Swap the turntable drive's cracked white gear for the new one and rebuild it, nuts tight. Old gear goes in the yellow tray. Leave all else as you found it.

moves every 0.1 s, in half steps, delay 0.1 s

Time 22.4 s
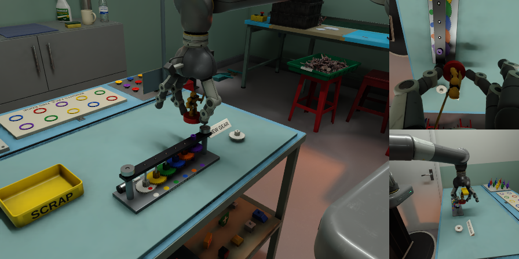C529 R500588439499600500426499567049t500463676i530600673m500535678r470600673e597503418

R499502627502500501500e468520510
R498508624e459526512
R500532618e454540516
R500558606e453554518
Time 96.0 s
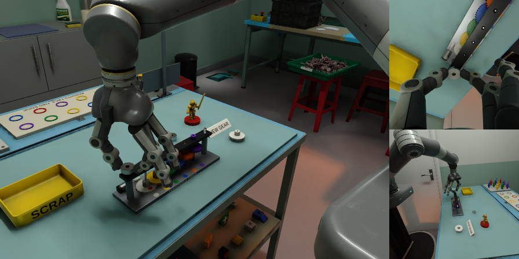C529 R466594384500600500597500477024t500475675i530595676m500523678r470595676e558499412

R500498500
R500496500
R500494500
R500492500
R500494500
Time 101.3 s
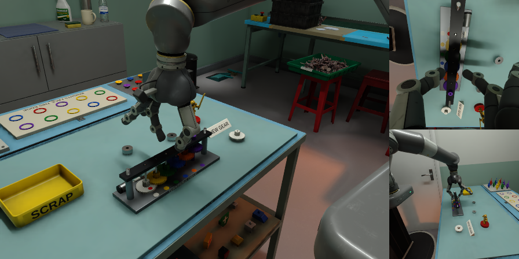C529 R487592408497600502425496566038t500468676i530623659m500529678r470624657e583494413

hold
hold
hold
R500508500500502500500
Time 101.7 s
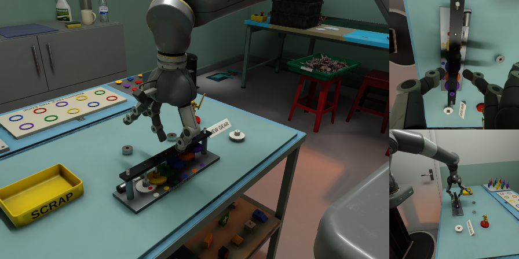C529 R487592408498600502426497567038t500468676i530622659m500529678r470624657e583494413

R498518499
R498528499500502500500
R499532497
R501524498500502500500
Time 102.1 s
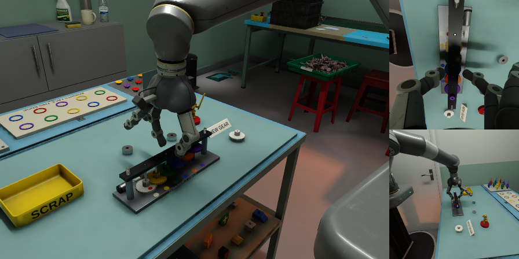C529 R487597408498600502427497568038t500468676i530622659m500529678r470624657e582495414

R500512500t500504500i500502498m500497500
R500504500502498501500t500512500m500489500
R500502500502496501500m500489500
R502500501500496500500t500508500m500493500
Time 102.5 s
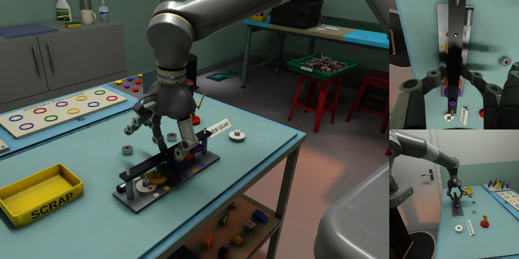C529 R487599407497600503427496568026t500474676i530622660m500523678r470624657e581497415

Rt500505498i500502498m500491497r500498501
Rt500513494i500499501m500477490r500493506
Rt500521490i500495504m500466483r500492506
Rt500521490i500493506m500467483r500492506
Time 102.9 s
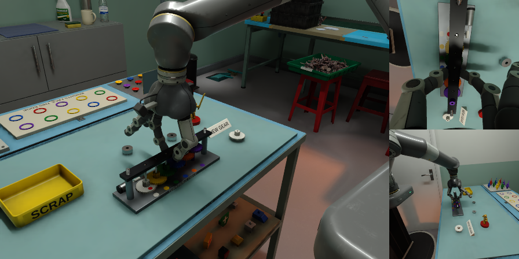C529 R487599407498600502426497567020t500477675i530620661m500521678r470620660e581497415

R500498500t500522490i500492506m500465483r500492506
R500496500t500522491i500492506r500492505
R500492500i500493505r500492505
R500488500r500492505
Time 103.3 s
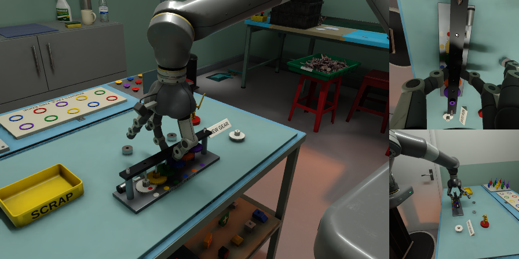C529 R487599407497600502426497567019t500478675i530611668m500521677r470610668e581496415

R500482500i500498501r500492505e504498500
R500478500r500492504
R500476500i500499500r500492504
R500476500i500497502r500493504
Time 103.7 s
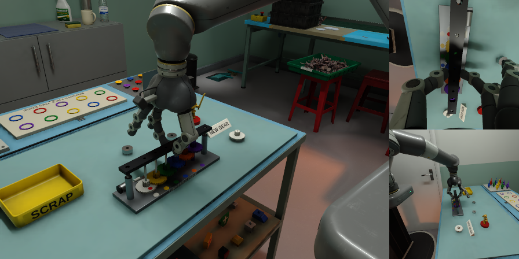C529 R487595408497600502426496567019t500478675i530607670m500520677r470600673e582495415

R500484500i500495503
R498494503
R490498520500504500500
R480500539500510500500
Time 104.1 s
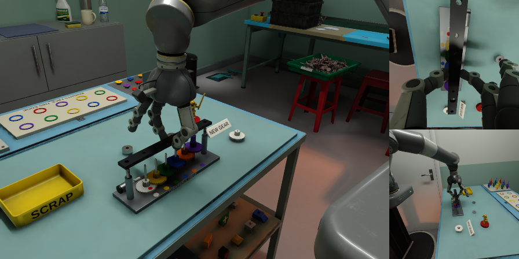C529 R487592408497600502426496567019t500478675i530603673m500520677r470595676e583493413

R467500569500516500500e473520509
R455502595500520500500e461530513
R449516608500522500500e449538513
R451532606502522501500e444546514
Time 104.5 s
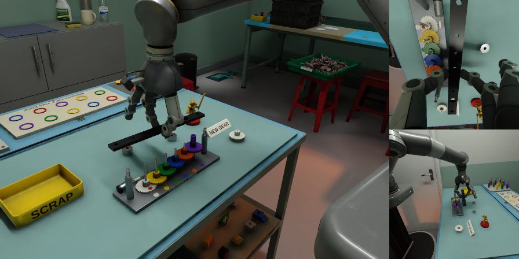C529 R479593425498600502435497576019t500478675i530602673m500520677r470595677e577497415

R458556587502518501500
R470574564502512501500
R483574534502506501500
R494560513
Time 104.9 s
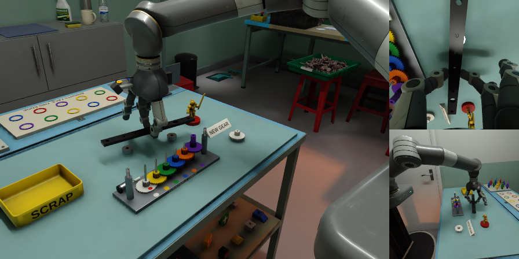C529 R470606442499600502445498583019t500478675i530602673m500521677r470595676e565509418

R499536502e502524508
R501518498
R501506498
R500502500502502501500
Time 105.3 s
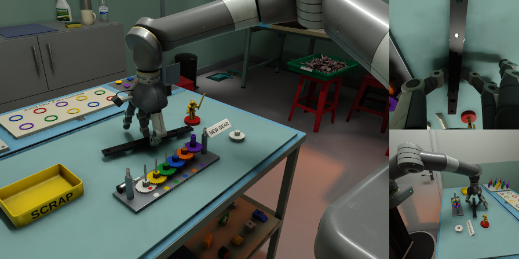C529 R470613443498600502445497583019t500478675i530602673m500520677r470595677e564515420

R500500500
R500500500500500500500
hold
hold
R500500500500498500500t500516494i500499500m500473489
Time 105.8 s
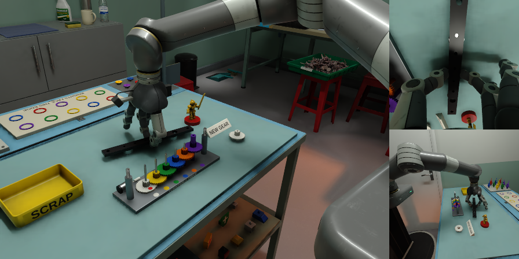C529 R470613443498600503445496584019t500478675i530602673m500520677r470595677e564515420

R500500500500496500500t500506498m500490497
R500500500500494500500t500499500i500501500m500501500
R500498500t500498500m500502500
R500490500500502500500t500497500m500503500
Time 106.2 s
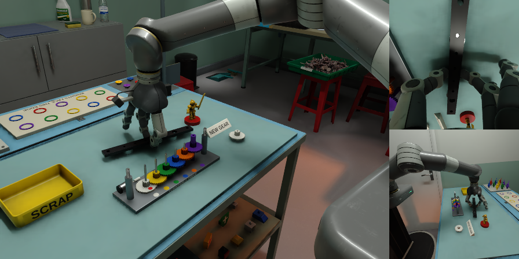C529 R470613443498600503443496582023t500477675i530603673m500522678r470595677e564515420

R500478500500506500500t500496500m500503500
R500470500t500493500i500507495m500506500r500514492
R501470498500502500500i500515489m500505500r500522487
R501482498i500515489r500523486
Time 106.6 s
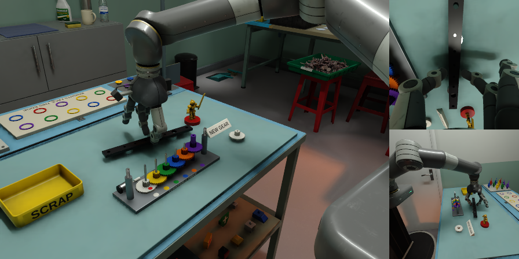C529 R470608443498600503445496583032t500471675i530606671m500527678r470602673e564512419

R500494500i500511491r500516489
Ri500509493r500509492
Ri500507494r500505495
Rt500499501r500503497
